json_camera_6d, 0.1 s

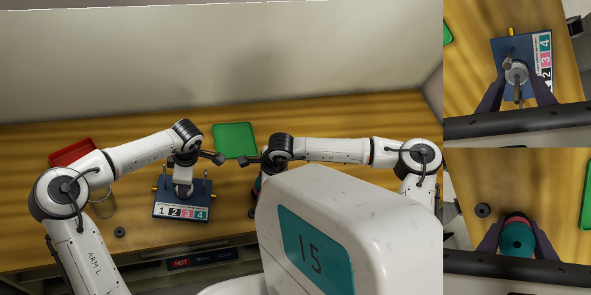R 118 136 1084, -11 53 84, 7 -84 53, 51. L -107 109 1017, -11 53 84, -8 84 -53, 50. Camera 990, 11 -52 -85
{"right": {"position": [0.118, 0.136, 1.084], "rotation": [-0.992, -0.116, -0.052, 0.070, -0.843, 0.533], "gripper": 0.051}, "left": {"position": [-0.107, 0.109, 1.017], "rotation": [0.991, 0.122, 0.049, -0.077, 0.842, -0.534], "gripper": 0.050}}

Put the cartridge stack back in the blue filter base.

{"right": {"position": [0.118, 0.136, 1.083], "rotation": [-0.992, -0.116, -0.052, 0.071, -0.843, 0.534], "gripper": 0.048}, "left": {"position": [-0.105, 0.101, 1.004], "rotation": [0.991, 0.122, 0.049, -0.078, 0.843, -0.532], "gripper": 0.050}}
